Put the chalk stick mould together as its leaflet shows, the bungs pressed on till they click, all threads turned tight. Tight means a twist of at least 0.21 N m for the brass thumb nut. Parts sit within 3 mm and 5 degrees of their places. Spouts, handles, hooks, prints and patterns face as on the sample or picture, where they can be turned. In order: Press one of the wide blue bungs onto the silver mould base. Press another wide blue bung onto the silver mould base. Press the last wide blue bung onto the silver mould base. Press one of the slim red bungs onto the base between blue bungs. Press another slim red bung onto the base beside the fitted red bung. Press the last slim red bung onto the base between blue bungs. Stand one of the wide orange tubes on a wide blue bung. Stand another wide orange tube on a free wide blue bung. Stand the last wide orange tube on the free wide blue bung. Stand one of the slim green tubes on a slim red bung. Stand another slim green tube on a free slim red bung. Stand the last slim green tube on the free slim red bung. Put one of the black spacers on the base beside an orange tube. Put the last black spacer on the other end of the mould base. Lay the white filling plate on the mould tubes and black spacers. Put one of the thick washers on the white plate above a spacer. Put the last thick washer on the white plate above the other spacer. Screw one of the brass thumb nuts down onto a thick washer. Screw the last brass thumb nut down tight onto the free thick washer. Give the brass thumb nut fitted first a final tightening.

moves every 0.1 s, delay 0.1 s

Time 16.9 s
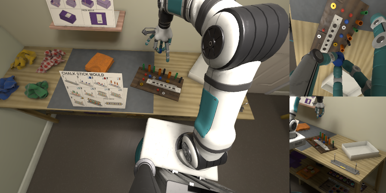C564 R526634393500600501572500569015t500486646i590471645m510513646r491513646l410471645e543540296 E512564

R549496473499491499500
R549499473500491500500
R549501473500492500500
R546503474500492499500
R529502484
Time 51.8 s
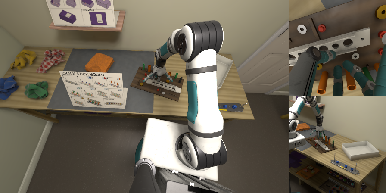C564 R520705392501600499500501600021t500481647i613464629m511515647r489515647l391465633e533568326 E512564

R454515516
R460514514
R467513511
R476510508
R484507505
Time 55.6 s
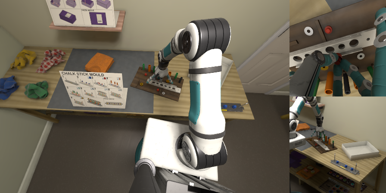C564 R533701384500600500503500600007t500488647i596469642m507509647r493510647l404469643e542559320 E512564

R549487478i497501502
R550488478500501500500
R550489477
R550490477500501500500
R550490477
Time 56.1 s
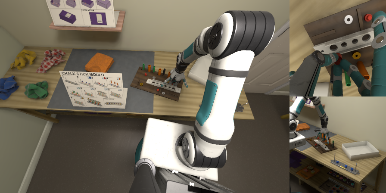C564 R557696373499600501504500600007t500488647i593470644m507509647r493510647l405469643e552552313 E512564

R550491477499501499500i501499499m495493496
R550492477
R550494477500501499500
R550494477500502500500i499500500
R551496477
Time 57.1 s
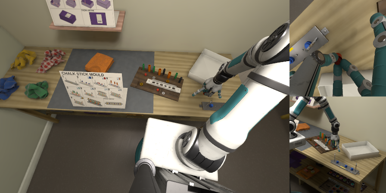C564 R610692350499600500508500600008t500488647i590471645m507509647r493510647l405469643e576547300 E512564

R548511478500501499500
R547516479
R542525480500501500500
R535531484500501500500
R522534489500501499500
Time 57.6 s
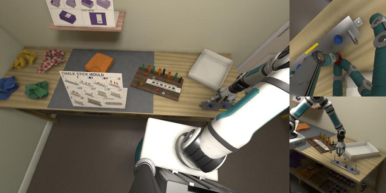C564 R634701339499600500510500600008t500488647i589471645m507509647r493510647l405469643e591554298 E512564

R511533494
R503526497
R500518499
R499508500
R499502500
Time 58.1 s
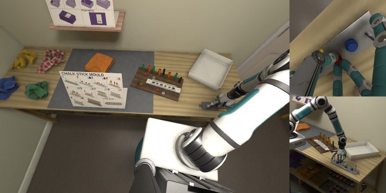C564 R639716337500600500510500599008t500488647i589471645m507509647r493510647l405469643e601564302 E512564

hold
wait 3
R498499499
hold
hold
hold
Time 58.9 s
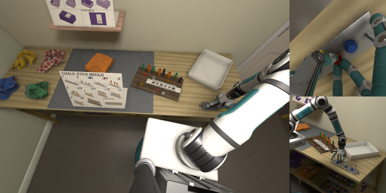C564 R639716337500600500510500599008t500488647i589471645m507509647r493510647l405469643e601565303 E512564

R499502500
R499505501
R499505500500497500500
R500504499500494500500
R500504499500491500500
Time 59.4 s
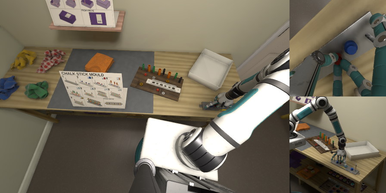C564 R639718338500600500507500600007t500488647i589471645m507509647r493510647l405469643e601566304 E512564

R499506499500490500500
R499508499500491500500
R499511499500494500500
R499513499
R499513499
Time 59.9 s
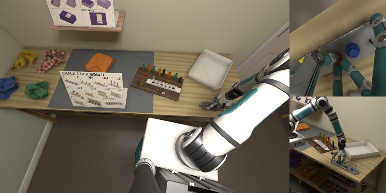C564 R639719338500600500493500600007t500488646i589471645m507509647r493510647l405469643e603567305 E512564

R499506499
R499502499
R499500499
R499499499
hold
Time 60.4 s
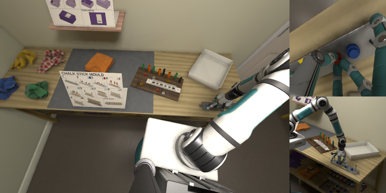C564 R639719338500600500493500600007t500487647i589471645m507508647r493509647l405469643e602567304 E512564

hold
Rt500505498m497497498r503497498l498499499
R499500499t500499500m500499500r501500500l499500500
Rm500501500r500501500
Rm501501500r499501500
Rt500499500
Ri502500499m501502500r499502500l498499499
Rt500495500i506498497m504506500r497505500l495498497
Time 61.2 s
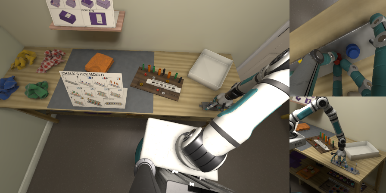C564 R639719338500600500493500600010t500485647i589471645m508509647r492510647l406470644e602567304 E512564

R499494499t500493499i514496492m504507499r496507499l490497493
R499483500i516495490m503505500r497505500l487495490
R495470502t500499499i515495490r499502500l489496492
R488460506500501500500i510496492l493498495
R478457511500503500500t500502500i507498494l496499496
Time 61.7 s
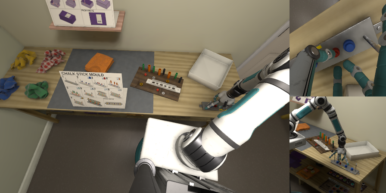C564 R636708339500600500494500600023t500480646i609465633m511515647r489516647l393465635e596559301 E512564

R469460517500505500500i503499497l495498495
R462467520500506500500i502499498l496499497
R457473522500506501500l497499497
R454478524500507501500i504499496l496499497
R453483525500507501500l496499497
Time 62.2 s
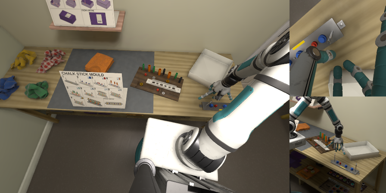C564 R619693349500600500504500600022t500481646i609464633m511516647r489515646l391465632e583549299 E512564

R452487525500507501500
R452489525500507500500
R452491526501507500500
R452493526501507501500
R452496525500507501500
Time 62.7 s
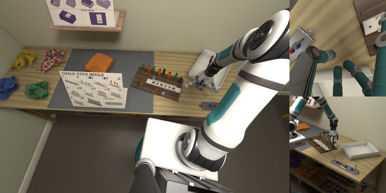C564 R593687363501600500517500599022t500481646i609465633m511516647r489515646l388464630e569546302 E512564

R451498525500507501500
R451499526501508501500
R452500526501508501500
R452501526500507501500
R452503526500507501500
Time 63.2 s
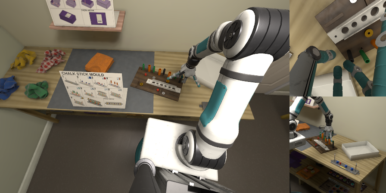C564 R564686379500600500532500595022t500481646i609465633m511516647r489515646l388464631e556549310 E512564

R452504525500507500500
R452506525501507500500
R452507525501507501500
R453508525501507501500
R453510525501507501500
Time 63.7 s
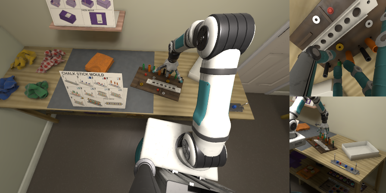C564 R541690391501600500543500590022t500481646i609465633m511516647r489515646l388464631e547555317 E512564

R453513525500507501500
R454515525500507501500
R455517524501507500500
R457520523501507500500
R459524522501506501500
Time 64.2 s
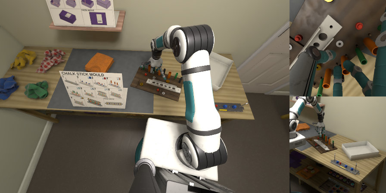C564 R513699406501600500556500583022t500481646i609465633m511516647r489515646l388464631e532572329 E512564

R464527519501505501500
R473528514501504501500
R483525509501503500500
R492520504
R497513501
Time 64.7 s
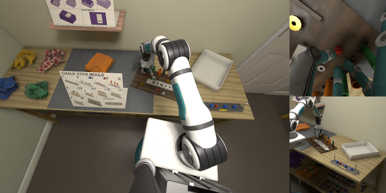C564 R500712413501600500561500579022t500481646i609465633m511516647r489515646l388464631e525587334 E512564

R500506499500500501500
hold
hold
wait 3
R502498499
hold
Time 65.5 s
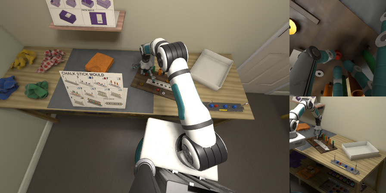C564 R500715414500600500561500579022t500481646i609465633m511516647r489515646l388464631e525591336 E512564

hold
hold
R501505498
R501510498
R501511498
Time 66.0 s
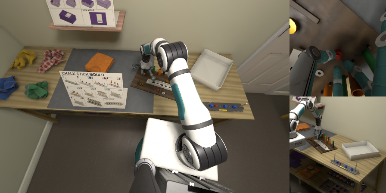C564 R500716414500600500561500579022t500481646i609465633m511516647r489515646l388464631e525591336 E512564

R501507499t500501500m499498500r501499500
R501503499t500504500m497496500r503496500
R501501499
Rt500504500m497495500r503496500
Rt500504500m497495500r503496500
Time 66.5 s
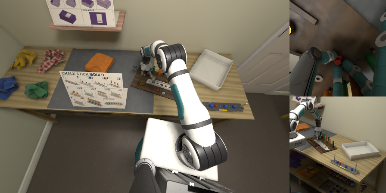C564 R500720413500600500561500579015t500484646i609465633m509512647r491512647l388464631e524594337 E512564

Rt500504500m497495500r503496500
Rt500505500m497497499r503496499
R501498499t500502499m498498498r502498498
R501490498t500505496i502499498m496495496r503496496l501500500
R503479498t500507495i498500501m495494495r504495495l504501503
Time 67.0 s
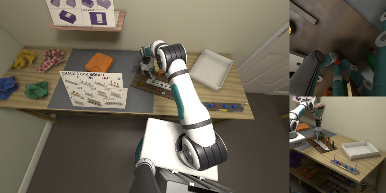C564 R500719413500600500561500579009t500487647i609465633m507510647r493510647l389464631e525593336 E512564

R510468494501499500500t500508495i496501503m494493495r505493496l506502505
R521464488500498500500t500509496i495502504l505502504
R531464483500497500500i497501503l503501503
R539468479500496500500i498501501l502500501
R543472477500496500500i499500500m495493496l501500500
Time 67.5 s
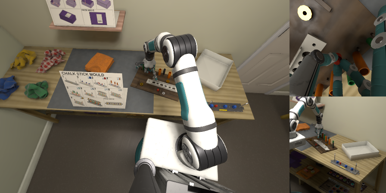C564 R510703408500600501559500581007t500488646i601467639m507509647r493509647l399467639e532574330 E512564

R545476476499496500500i498500501r505493495l502500501
R545479476499495500500t500508495i495502503l505502503
R546480476499495499500i494502504l506502504
R547481475500495499500
R547483475500496500500
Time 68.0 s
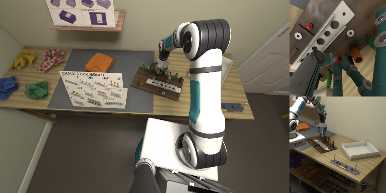C564 R532692397500600500552500585007t500487646i597469642m507509647r493509647l403469642e541561322 E512564

R547485474500496500500
R548486475499495500500
R548487475499495499500
R548488474500495499500
R548490474500495500500
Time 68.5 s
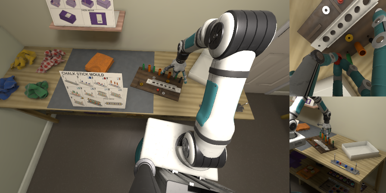C564 R557685384500600500545500590007t500487646i594469643m507509647r493509646l406469643e553550312 E512564

R549491474500495500500
R549492474500496499500
R549493474499496499500
R549494474499495499500
R549496474500495500500
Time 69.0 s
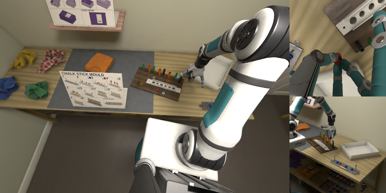C564 R585680370500600500536500593007t500487646i594470644m507509647r493509646l406469643e565544301 E512564

R549498474500495500500
R549499474500495499500
R549501474500495499500
R549503474500495499500
R549506474499495499500
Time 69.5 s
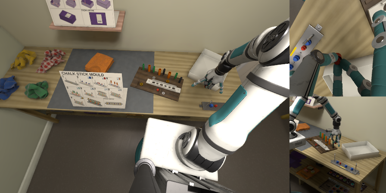C564 R611680356500600501526500596007t500487646i594470644m507509647r493509646l406469643e575544295 E512564

R548510474499496500500
R546514475500496500500
R545518476500496499500
R542524477500496499500
R538531479500496499500
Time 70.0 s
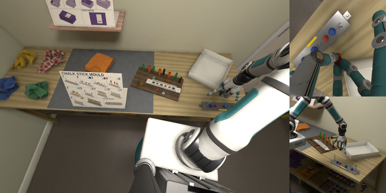C564 R634686344499600500519500598007t500487646i594470644m507509647r493509646l406469643e586549295 E512564

R530539484500497499500
R520543488500498499500
R510542493
R503536497
R500527499
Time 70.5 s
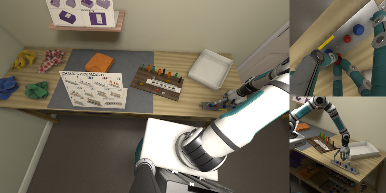C564 R648709337500600500514500599007t500487646i594470644m507509647r493509646l406469643e603564300 E512564

R499518500
R499508499
hold
hold
hold
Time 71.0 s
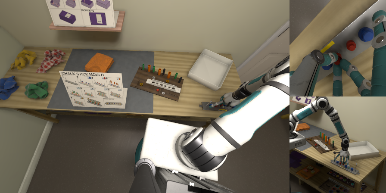C564 R648716337500600500514500599007t500487646i594470644m507509647r493509646l406469643e605568301 E512564

hold
hold
R499499500
R498499500
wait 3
R499502500
R499505501500499500500
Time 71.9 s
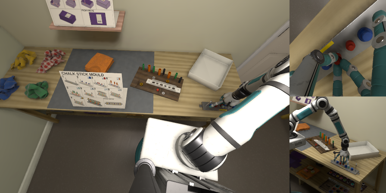C564 R648716337500600500514500599007t500487646i594470644m507509647r493509646l406469643e605568302 E512564

R499505500500496500500
R499504499500494500500
R499504499500492500500
R499506499500490500500
R499508499500491500500
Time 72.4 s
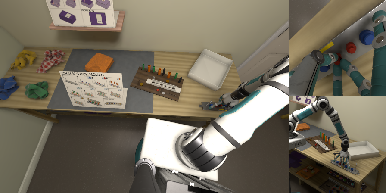C564 R648718337500600500506500600007t500487646i594470644m507509647r493509646l406469643e606569303 E512564

R499510499500494500500
R499511499500497500500
R499511499
R499506499
R499501499
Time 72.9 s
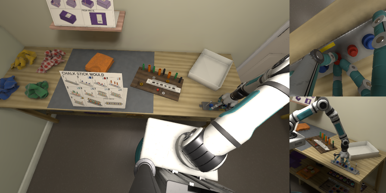C564 R648720338501600500497500600006t500487646i594470644m506508646r493508646l406469643e607571304 E512564

R499499499
R499498499
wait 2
R499499499t500505498m497497498r503497498
R499500499t500499500m500499500r500499500
Rm501500500r500501500
Rm501501500r500501500
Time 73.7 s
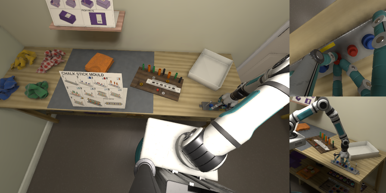C564 R647719337500600500497500600008t500486647i594470644m507508647r492509647l406469643e606570303 E512564

Rt500499499r500501499
Rm501502500r499501500
Rt500495500i501500499m503505500r497505500l499500499
R499493499i510497493m505508500r496506500l490497493
R499481500i511496492m504506500l489496493
R495468501t500500501i513496491m502503500r499503500l488496491
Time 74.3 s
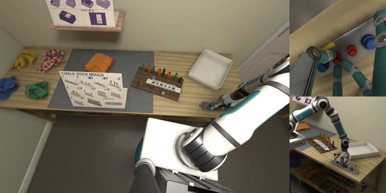C564 R647716337500600500497500600021t500480646i600468639m511515646r489515646l399467639e604568302 E512564

R487459503500501500500t500501500i511496491l489496491
R477458506500502500500i508497493
R466462509500503501500i505498495l494498495
R457470512500504501500i503499497l497499497
R451479514500505500500
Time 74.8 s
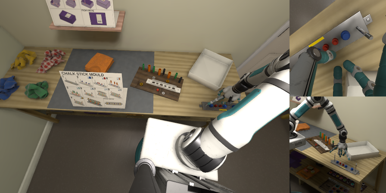C564 R633697342500600500501500600022t500481646i611464630m511515646r489516646l388463630e590553298 E512564

R448487514500505500500
R447492515500505501500
R448496515500505501500i501500500
R448499515500505501500
R447502514500505501500
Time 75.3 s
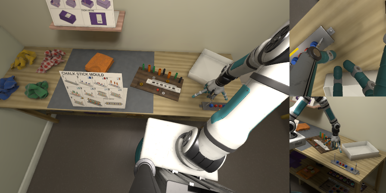C564 R609693349500600500510500600022t500481646i613463629m511515646r489516646l388463629e578547299 E512564

R447505514500505500500
R448507515501505500500
R448508515501505501500
R448509515500505501500
R449511514500505501500
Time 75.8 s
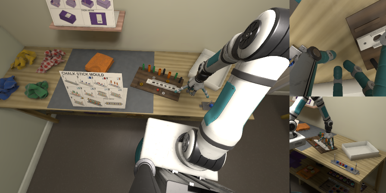C564 R580696357501600500519500598022t500481646i613463629m511515646r489516646l388463629e566547305 E512564

R449512514501505501500
R450513514501505501500
R450514514500505501500
R450515514500505501500
R450515514501505501500
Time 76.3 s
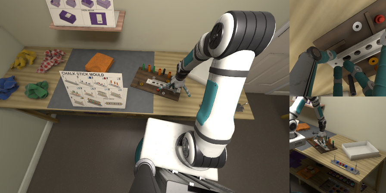C564 R550705366501600499530500596022t500481646i613463629m511515646r489516646l388463629e550553316 E512564

R452516514501505501500
R457516512500504501500
R463515510500503501500
R472512508501503500500
R481510505
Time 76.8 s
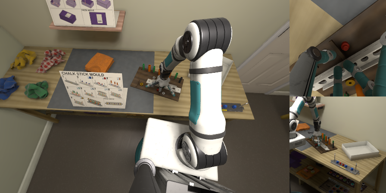C564 R529713373501600500537500593022t500481646i613463629m511515646r489516646l388463629e538562322 E512564

R489506502
R496502500500500501500
hold
hold
hold
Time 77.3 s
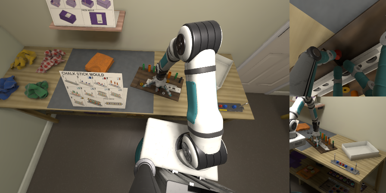C564 R525715374500600500537500593022t500481646i613463629m511515646r489516646l388463629e536564324 E512564

hold
R501499499
R502499499
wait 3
R501497499500504500500
R501494499500508500500
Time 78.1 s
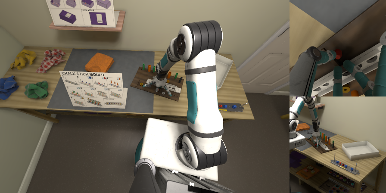C564 R526715374500600500537500593022t500481646i613463629m511515646r489516646l388463629e536564324 E512564

R501494499500512500500
R501495498500515500500
R501496498500516500500
R500497499500517500500
R500498499500518500500
